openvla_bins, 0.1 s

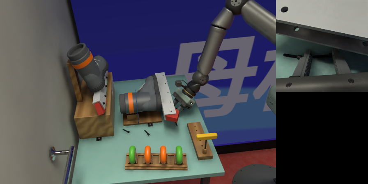R 166 106 1229, -60 77 21, -39 -51 76, 38. Base. Camera 833, -7 -81 -58

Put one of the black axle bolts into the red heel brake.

131 124 124 128 133 131 65 128 128 128
